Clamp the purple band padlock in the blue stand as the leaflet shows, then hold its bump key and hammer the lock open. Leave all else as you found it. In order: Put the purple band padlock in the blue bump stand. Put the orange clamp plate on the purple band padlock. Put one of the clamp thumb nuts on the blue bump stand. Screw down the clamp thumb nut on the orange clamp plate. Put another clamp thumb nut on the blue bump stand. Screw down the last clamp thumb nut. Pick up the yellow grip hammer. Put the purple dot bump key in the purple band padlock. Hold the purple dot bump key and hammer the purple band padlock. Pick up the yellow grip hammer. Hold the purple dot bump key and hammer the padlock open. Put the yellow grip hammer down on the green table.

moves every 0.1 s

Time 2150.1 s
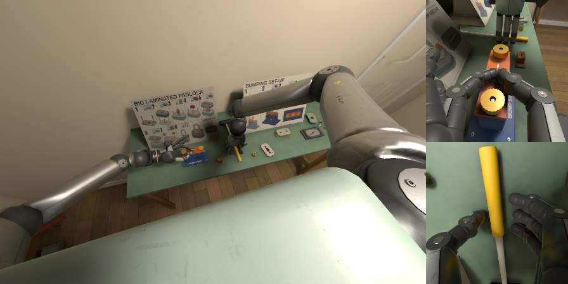C558 R535682351510600500403509478037t500474645i523523646m500529646r477526646e583563336 L472661337590529533534503406000t500508644i523422645m500494646r477416643e379599251 E484558

R500499499t500501500m500497501
R500494499m500496501r500503502
R501490499r500501502
R501492499r500497500
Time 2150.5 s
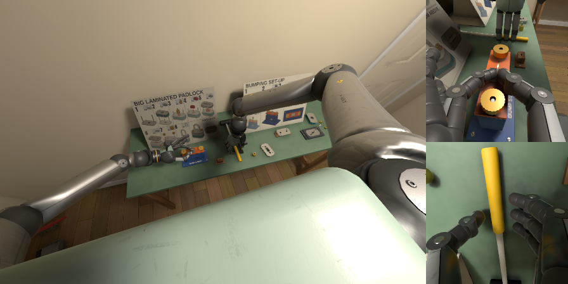C558 R535679351510600500403509478033t500475645i523524646m500525647r477529648e584562336 L472661336590529533534503406000t500508644i523422645m500494646r477416643e379599251 E484558

R500496499m500499500r500495499
Rm500499500
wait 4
R500498500
hold
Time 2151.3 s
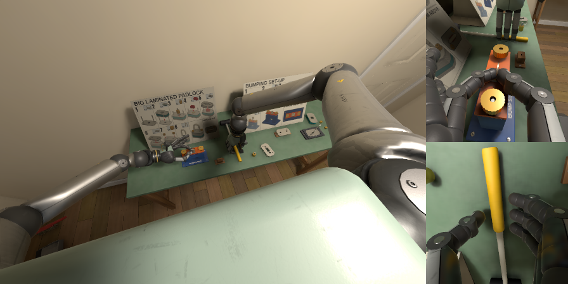C558 R535679351510600500403510478031t500475645i523524646m500524647r477524646e584562336 L472661337590529533534503406000t500508644i523422645m500494646r477416643e379599251 E484558

R500499499
hold
hold
R501500499501499502500t500502500i500498500m500497500r500497500
R501501498502499504500t500504499i500499500m500498500r500499500
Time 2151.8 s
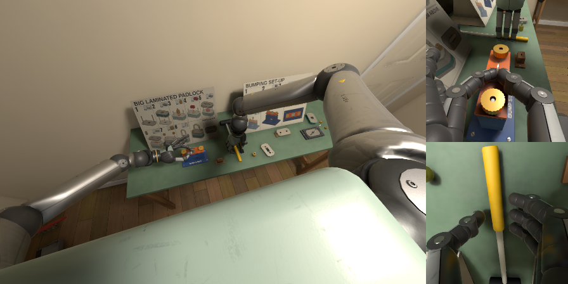C558 R535679351508600501403508477029t500475645i523523646m500523647r477523646e585562336 L472661336590529533534503406000t500508644i523422645m500494646r477416643e379599251 E484558

R502501498502499505500t500502500
R502502499502498505500t500502499m500499500r500499500
R501503499502498505500t500499500i500499500
R501503498502499504500t500499500
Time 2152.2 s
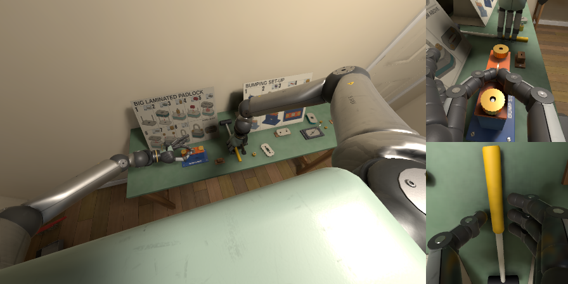C558 R535681351501600504403501475027t500477645i523522646m500522647r477522646e591562333 L472661337590529533534503406000t500508644i523422645m500494646r477416643e379599251 E484558

R501505498t500499500
R501507499501500501500e499503500
R500504499e497501501
Re498500501
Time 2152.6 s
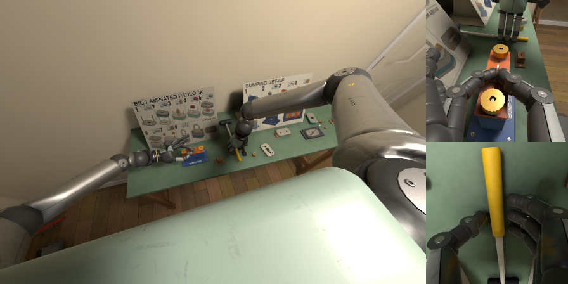C558 R535682351499600504403500475027t500477645i523521646m500521647r477522646e592563333 L472661337590529533534503406000t500508644i523422645m500494646r477416643e379599251 E484558

hold
Ri500501501
Rt500501500i500500501m500498500r500499500
Rt500504500i500497501m500495500r500496500
hold
R501502500t500504500i500496500m500495500r500496500
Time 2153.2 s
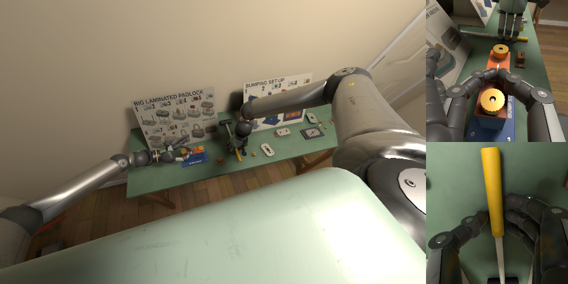C558 R535682351499600504403500475021t500479645i523520646m500518647r477519646e592563333 L472661337590529533534503406000t500508644i523422645m500494646r477416643e379599251 E484558

Rt500504500i500496500m500495500r500496500
Rt500504500m500495500r500496500
Rt500504500i500496500m500495500r500496500
Rt500499500m500500499r500496500
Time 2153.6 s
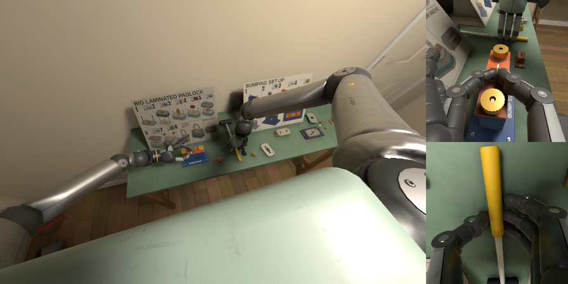C558 R535682351499600504403500475015t500482645i523517646m500514647r477515647e592563333 L472661337590529533534503406000t500508644i523422645m500494646r477416643e379599251 E484558

Ri500496500r500500501
Ri500496501r500501500
hold
R502502499i500496500m500501500
Ri500498500
Rt500508497i500496498m500497499r500495498
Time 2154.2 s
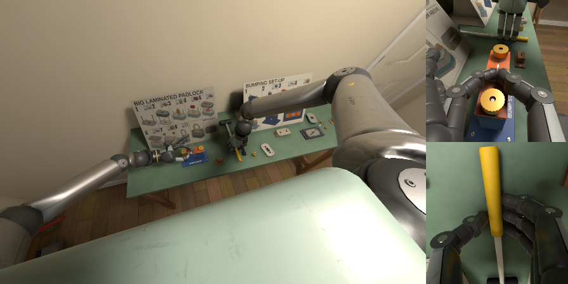C558 R535682351499600504403500475017t500480645i523514646m500516646r477516647e592563333 L472661337590529533534503406000t500508644i523422645m500494646r477416643e379599251 E484558

Rt500517493i500492497m500492497r500490496
Rt500522490i500488496m500488496r500487495
hold
Ri500488496
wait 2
R503498499499500503500
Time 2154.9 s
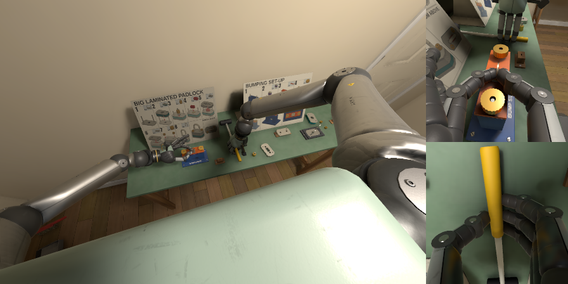C558 R535682351499600504403500475012t500483644i523513646m500513646r477513646e592563333 L472661337590529533534503406000t500508644i523422645m500494646r477416643e379599251 E484558

R504496499498500506500
R504495500498500510500
R504495500498500513500
R504496500498500516500
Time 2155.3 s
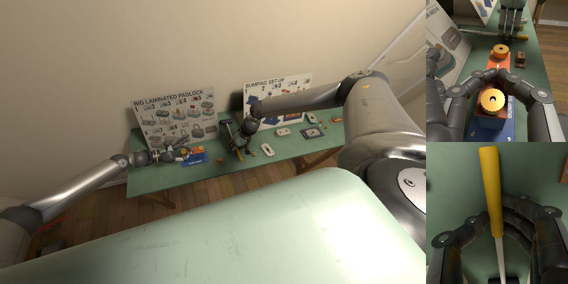C558 R536681351485599501404486475012t500483644i523513646m500513646r477513646e601562328 L472661336590529533534503406000t500508644i523422645m500494646r477416643e379599251 E484558

R505496500497500518500
R506496501497499519500
R507496501496499519500
R507496501496499519500
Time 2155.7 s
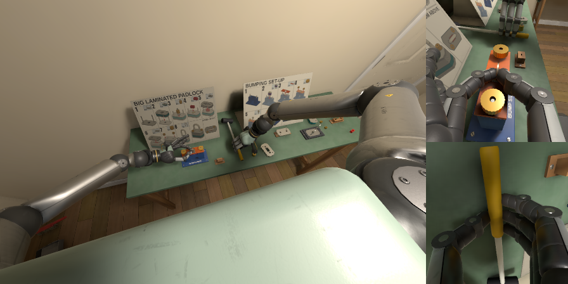C558 R538680352459591495412459476012t500483644i523513646m500513646r477513646e612563320 L472661337590529533534503406000t500508644i523422645m500494646r477416643e379599251 E484558

R507495501496499520500
R507495501495500519500
R506495501494500519500
R507494501493500519500e498509499
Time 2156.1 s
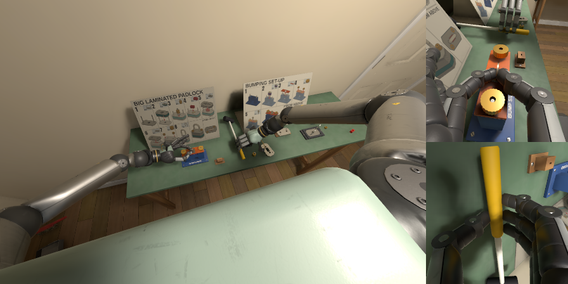C558 R540678353435575488428434480012t500483644i523513646m500513646r477513646e617567315 L471661337590529533534503406000t500508644i523422645m500494646r477416643e379599251 E484558

R508493501492500518500e496511500
R506491501492500518500
R505492500492500518500
R506491501491501517500
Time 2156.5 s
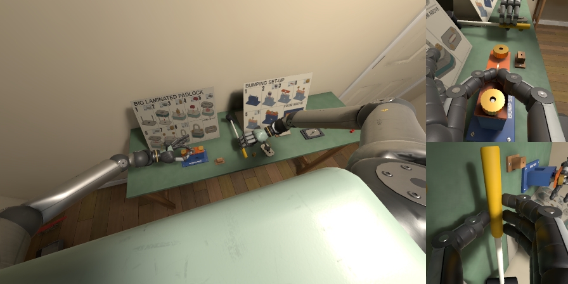C558 R543674353417553480448415489012t500483644i523513646m500513646r477513646e615572314 L472661337590529533534503406000t500508644i523422645m500494646r477416643e379599251 E484558

R506489501490501517500
R505488501490501517500
R505488501490502517500
R505486500490502517500
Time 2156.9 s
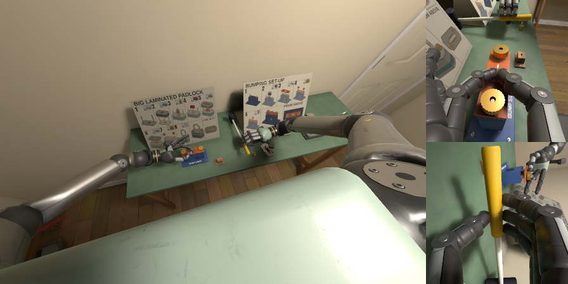C558 R545669354407527475471404504012t500483644i523513646m500513646r477513646e611583312 L472661337590529533534503406000t500508644i523422645m500494646r477416643e379599251 E484558

R506483498491502517500
R506478489495502516500
R505474477499501514500
R504474466502499509500
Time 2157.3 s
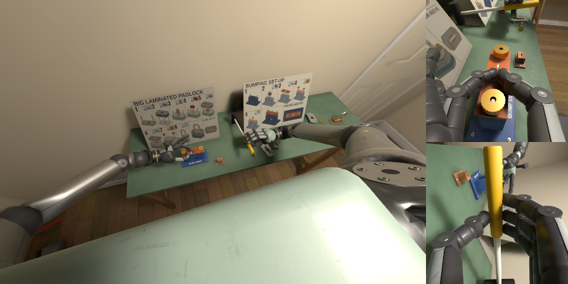C558 R548660350403502476494401514012t500483644i523514646m500513646r477512646e614589306 L472661336590529533534503406000t500508644i523422645m500494646r477416643e379599250 E484558

R503477460505497504500
R502479460506497502500
R502482463505497502500 L499499499
R502485467505497502500
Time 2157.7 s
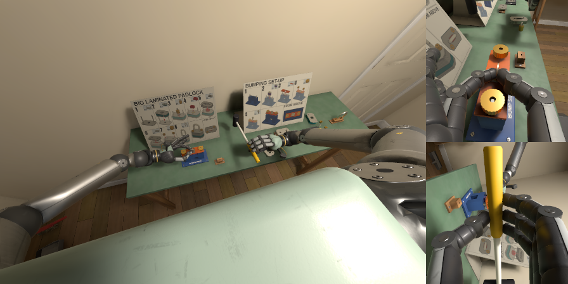C558 R549651334404500472498400507012t500483644i523514646m500513646r477512646e625579298 L471661337590529533534503406000t500508644i523422645m500494646r477416643e379599251 E484558

R501486470505498501500
R501487475504498501500
R501489478503498501500t500519492m500490496r500491497
R501491482502498501500
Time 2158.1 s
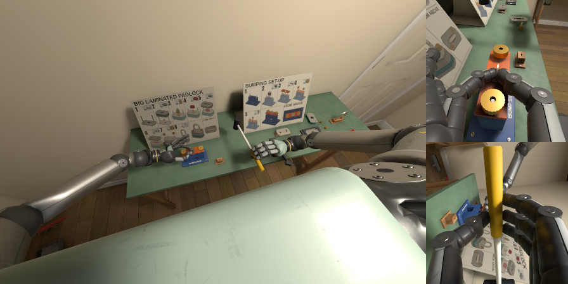C558 R550646323405500470499400502012t500483644i523514646m500513646r477512646e630572294 L471661337590529533534503406000t500508644i523422645m500494646r477416643e379599251 E484558

R500493487502499501500
R500496492
hold
hold
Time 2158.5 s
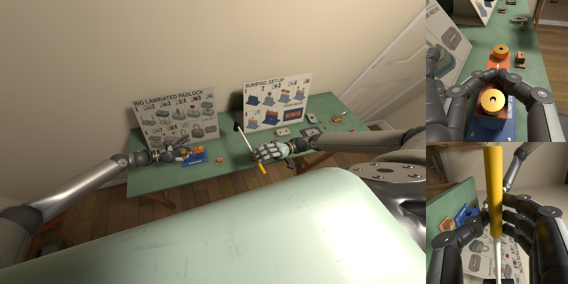C558 R550644319405500469500400501012t500483644i523514646m500513646r477512646e632569293 L471661337590529533534503406000t500508644i523422645m500494646r477416643e379599251 E484558

hold
hold
hold
R498499499
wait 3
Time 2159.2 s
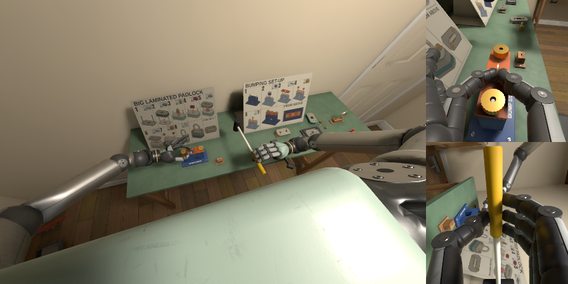C558 R550644319405500469500400501012t500483644i523514646m500513646r477512646e631570293 L471661337590529533534503406000t500508644i523422645m500494646r477416643e379599251 E484558

R491498493502500500500
R482498488503499500500
R474497483503499501500
R468496480503500501500
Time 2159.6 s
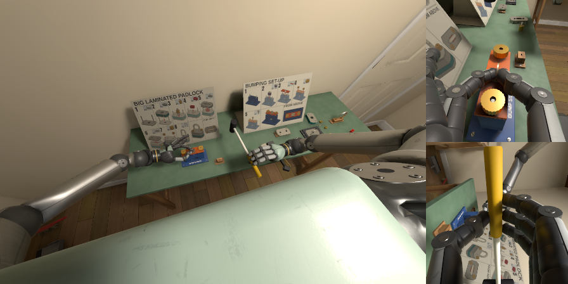C558 R543644315405500468501400498012t500483644i523514646m500513646r477512646e631570293 L471661337590529533534503406000t500508644i523422645m500494646r477416643e379599251 E484558

R463496477503500501500
R459496474503499501500
R456496472504499501500e494508507
R457496473504499501500
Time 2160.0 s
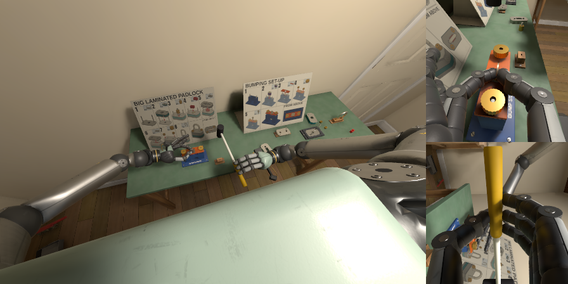C558 R526643305406500467502400494012t500483644i523514646m500513646r477512646e630572294 L471661337590529533534503406000t500508644i523422645m500494646r477416643e379599251 E484558

R459495474504499501500
R460496474503499501500
R464498479502500501500
R467499484502500501500
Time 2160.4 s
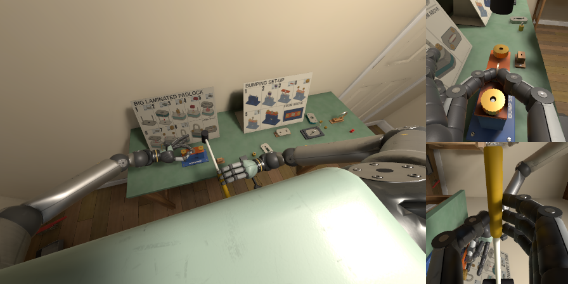C558 R509642295406499466504401491012t500483644i523514646m500513646r477512646e626579297 L471661337590529533534503406000t500508644i523422645m500494646r477416643e379599251 E484558

R470502488
R475504492
R481504494
R485502495
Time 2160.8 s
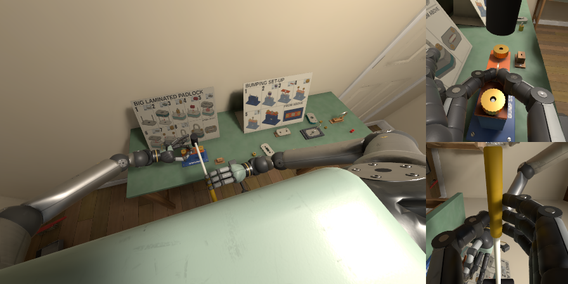C558 R498643291406499466504401490012t500483644i523514646m500513646r477512646e621586299 L472661337590529533534503406000t500508644i523422645m500494646r477416643e379599251 E484558

R492500497
hold
R500499499
hold
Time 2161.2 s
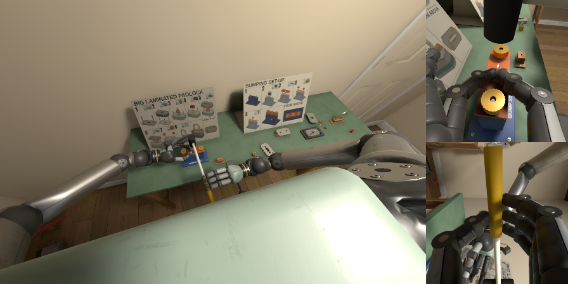C558 R496643290406500466504401490012t500483644i523514646m500513646r477512646e620587300 L471661337590529533534503406000t500508644i523422645m500494646r477416643e379599251 E484558

R500500499501500501500
R501500498499500507500
R502500497497500513500
R501500497498500510500
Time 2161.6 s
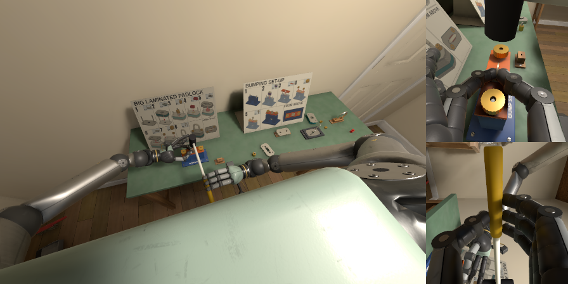C558 R496643290407490466514401492012t500483644i523514646m500513646r477512646e619590299 L472661337590529533534503406000t500508644i523422645m500494646r477416643e379599251 E484558

hold
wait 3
L500499499
hold
hold
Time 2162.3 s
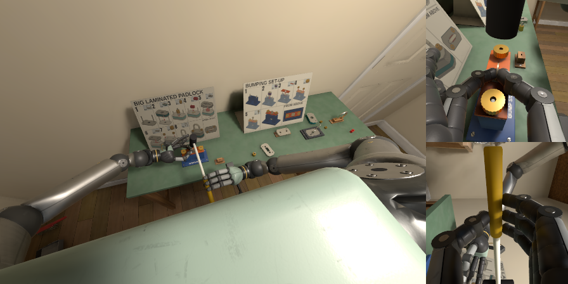C558 R496643290407486466517402493012t500483644i523514646m500513646r477512646e618592298 L472661337590529533534503406000t500508644i523422645m500494646r477416643e379599251 E484558

L499499500500505500500
L499499501500509500500
hold
Ri500487495r500492497 L500499500500502500500
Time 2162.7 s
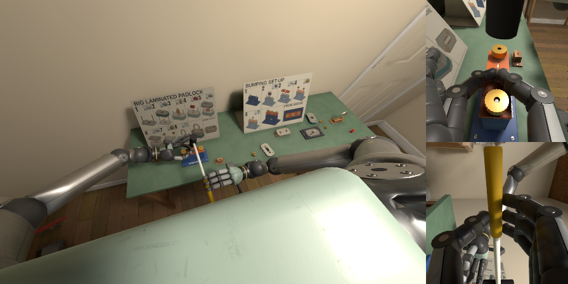C558 R496643290407486466517402493012t500483644i523514646m500513646r477512646e618592298 L471661337592529526526503403000t500508644i523422645m500494646r477416643e380598255 E484558

hold
hold
L500499500500503500500
L499499500500505500500
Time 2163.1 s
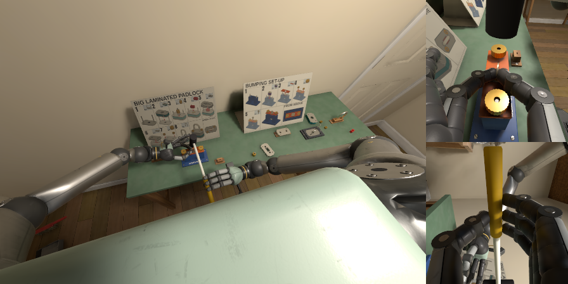C558 R496643290407486466517402493012t500483644i523514646m500513646r477512646e618592299 L471661338593529524524503403000t500508644i523422645m500494646r477416643e381597257 E484558

L499499500500504500500
hold
hold
R500475495509500505500e506487504
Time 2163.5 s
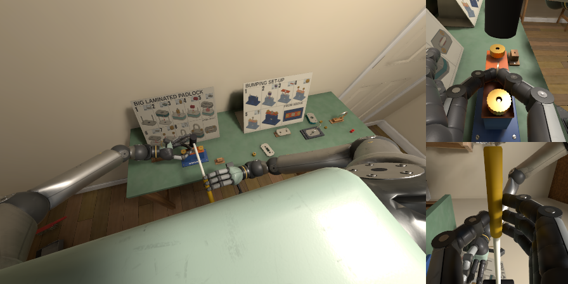C558 R496643290407486466517402493012t500483644i523514646m500513646r477512646e618592298 L471661337593529520520503402000t500508644i523422645m500494646r477416643e381597259 E484558

R498448491517501509500e513474504
R490428494523503510500
R484429497523503508500
R492487497505500502500
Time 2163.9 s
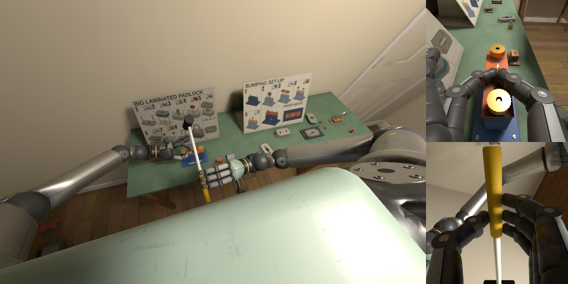C558 R492617288408485465528411464012t500483644i523513646m500513646r477512646e624580300 L471661338593529520521503402000t500508644i523422645m500494646r477416643e381597259 E484558

R504551497484497495500
R512584503473496491500 L500499500
R513588509472496491500
R513589511472496490500
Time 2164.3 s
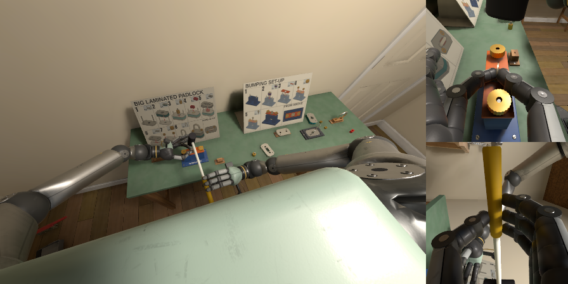C558 R496646290408483465519402496012t500483644i523513646m500513645r477512646e615595299 L471661338593529520520503402000t500508644i523422645m500494646r477416643e381597259 E484558

R511559508481497493500
R510490500503501500500i500492497m500490496r500487495e509488504
R510433493521503506500i500497499r500480492
R509415491526504508500i500494498r500485494
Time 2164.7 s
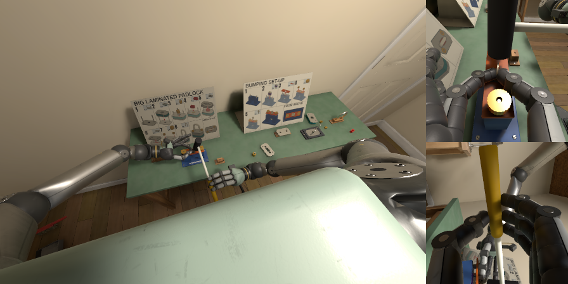C558 R501647291408483465519402497012t500482644i523514647m500512645r477511645e618592299 L472661337593529520520503402000t500508644i523422645m500494646r477416643e381597259 E484558

R494463494511502504500i500487494r500494497
R479516499495499498500
R480527501492498497500i500489495r500491497
R490512500496499499500
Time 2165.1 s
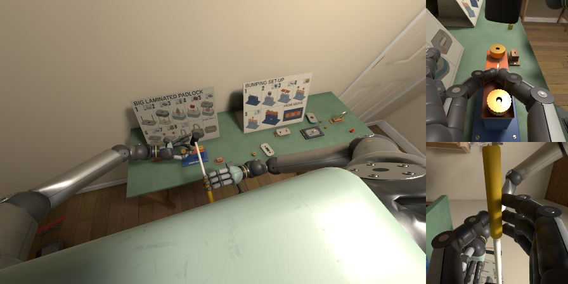C558 R496643290408484465519402493012t500482644i523513646m500512645r477511645e617592300 L471661338593529520520503402000t500508644i523422645m500494646r477416643e381597259 E484558

R499501499
hold
hold
hold
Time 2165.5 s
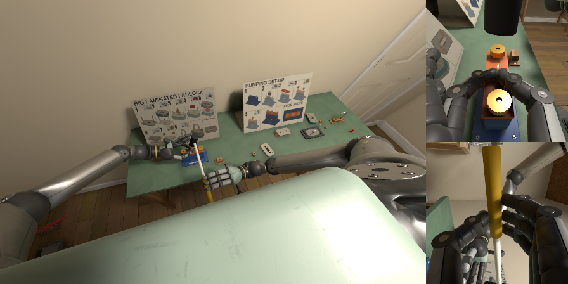C558 R495643290408484465519402494012t500482644i523513646m500512645r477511646e616593300 L471661338593529520521503402000t500508644i523422645m500494646r477416643e381597259 E484558

hold
hold
hold
R501500499 L500499500501503500500
R501500499501500501500 L500499501501505500500
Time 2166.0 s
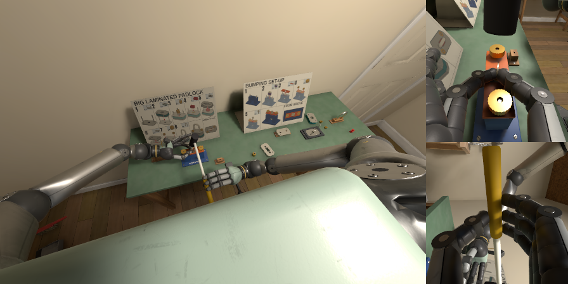C558 R496644290408484465519402494012t500482644i523513646m500512645r477511646e616593300 L471661338594529518518504402000t500508644i523422645m500494646r477416643e382596260 E484558

L500499501500504500500
hold
hold
R500472495510500496500
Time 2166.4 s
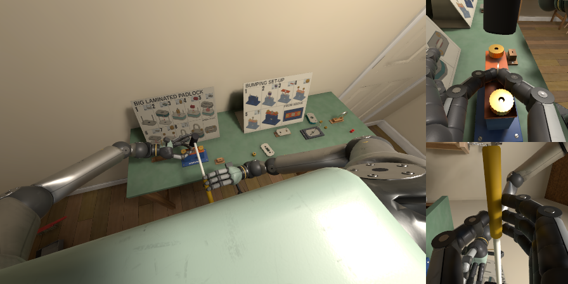C558 R496643290408485465519402493012t500482644i523513646m500512645r477511646e616593300 L471661338594529516515503401000t500508644i523422645m500495646r477416643e383596263 E484558

R499443492520501493500
R492423494526503498500i500487494r500494497 Lm500521489
R485427496525503504500
R492484497506500502500e500495504
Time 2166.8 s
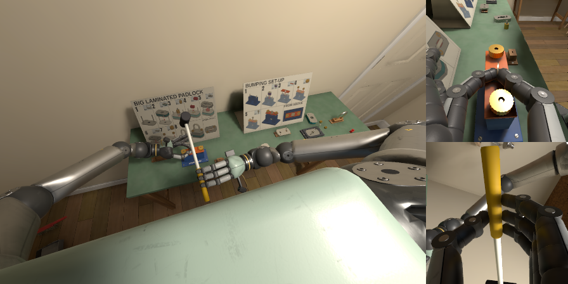C558 R492615288406497466517410461012t500482644i523512645m500512645r477512646e626575299 L471661338594529516515503401000t500508644i523422645m500495646r477416643e382596263 E484558

R505550498485497495500e484522508
R512584504473496492500i500491497r500489496e476538508 L500499500
R513588509471496491500
R513591512471496490500i500489496r500491497
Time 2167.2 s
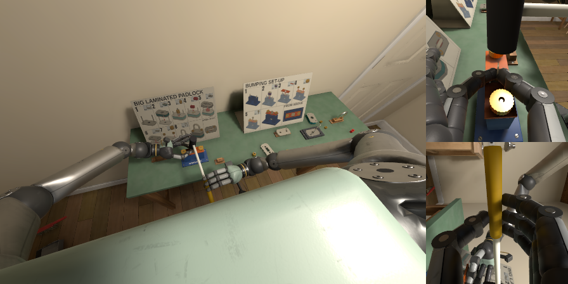C558 R497650291408495461506400500012t500482644i523513646m500512645r477512646e618589302 L471661338594529516515503401000t500508644i523422645m500495646r477416643e382596262 E484558

R512561509481497493500
R510489500504501500500i500493497r500486495
R510433493521504505500i500498499r500480492
R509416490526504507500i500495498r500485493
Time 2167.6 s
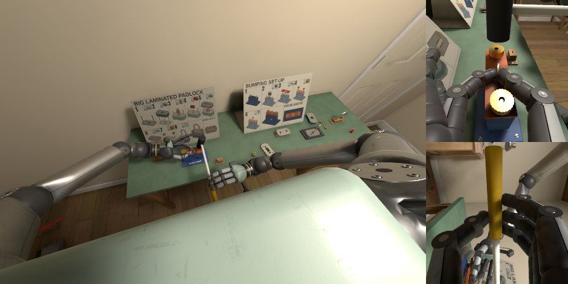C558 R501642291407496463508401490012t500482644i523515646m500512645r477509645e620587300 L471661338594529516515503401000t500508644i523422645m500495646r477416643e383596262 E484558

R494462493512501504500i500487495r500494497e511480500
R478515499495499499500i500485494r500497499e480521512
R479528502491499498500i500488495r500494498
R491512501496499499500
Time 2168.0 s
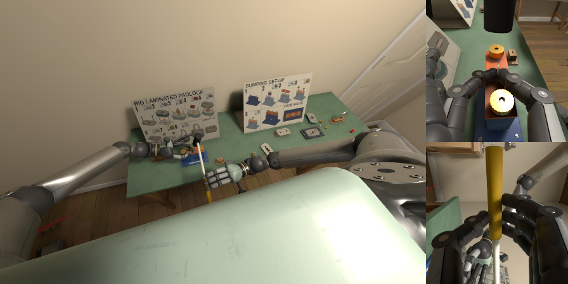C558 R495643290407496463508401492012t500482644i523513646m500512645r477510645e619587302 L472661338594529515515503401000t500509644i523422645m500495646r477416643e383596262 E484558

hold
hold
hold
hold
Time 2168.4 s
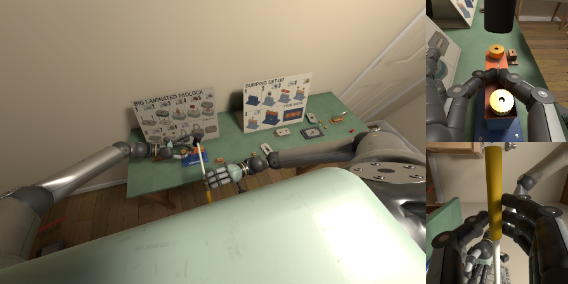C558 R495643290408496462508401492012t500482644i523513646m500512645r477510645e618587302 L471661338594529516515503401000t500509644i523422645m500495646r477416643e382596263 E484558

L500499500500505500500
L500499501500509500500
L500499501500507500500
R500500499
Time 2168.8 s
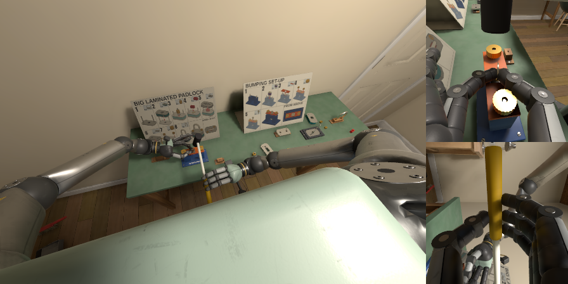C558 R495643290408496462508401492012t500482644i523513646m500512645r477510645e618587302 L471661338595529507507503400000t500509644i523422645m500495646r477416643e385594268 E484558

hold
hold
L500499498500492500500
L500499496500484500500
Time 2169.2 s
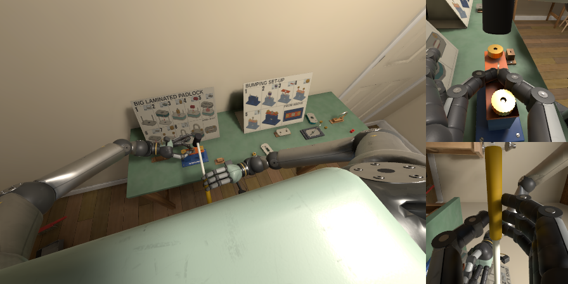C558 R495643290408496462508401492012t500482644i523513646m500512645r477510645e618588302 L471661338594529515515503401000t500509644i523422645m500495646r477416643e384595265 E484558

L500499496500488500500
hold
L500499499
hold
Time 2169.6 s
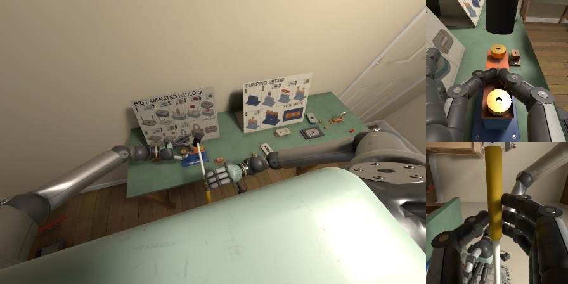C558 R495643290408496462508401492012t500482644i523513646m500512645r477510645e618588302 L471661338593529522522503402000t500508644i523422645m500495646r477416643e381597258 E484558

hold
L500499497501493500500e496503488
Rt500520491r500495499 L501499496501487500500
L500499496500490499500
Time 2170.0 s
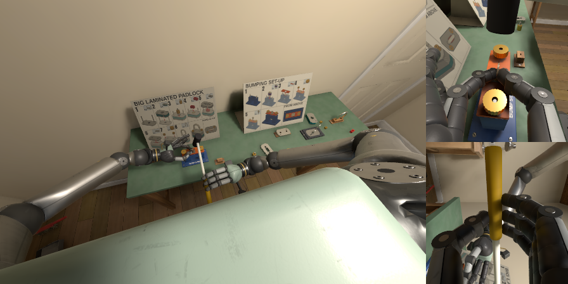C558 R495643290408496462508401492012t500482644i523513646m500512645r477511645e618588302 L472661337590529532533503406000t500508644i523422645m500495646r477416643e379599253 E484558

hold
hold
hold
R510499501
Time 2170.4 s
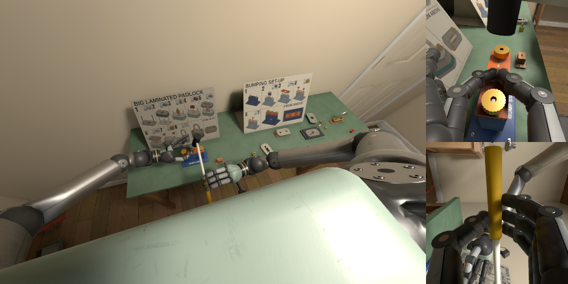C558 R495643290408496462508401492012t500482644i523513646m500512645r477511646e618588302 L472661337590529533534503406000t500508644i523422645m500494646r477416643e379600251 E484558

R520498503
R528499506
R533499508
R538501512501499499500
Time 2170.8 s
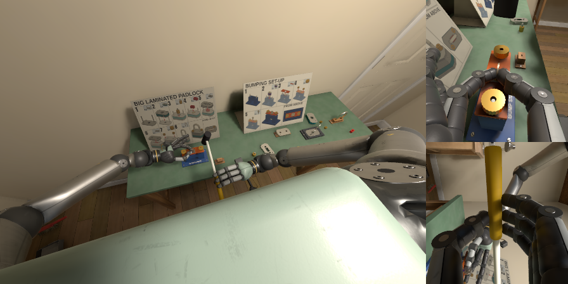C558 R509643294408497462507401492012t500482644i523513646m500512645r477511646e623582299 L471661337590529533534503406000t500508644i523422645m500494646r477416643e379600251 E484558

R542504516501498498500
R542507520501498496500
R541508522501497495500
R542509524501496494500
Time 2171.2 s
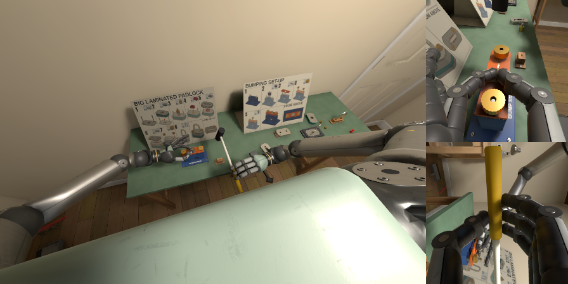C558 R527647303409503459501400491012t500482644i523513646m500512645r477511646e628574297 L471661337590529533534503406000t500508644i523422645m500494646r477416643e379600251 E484558

R541510524501496494500
R541510524501497494500
R540509523500497495500
R537510526500497495500
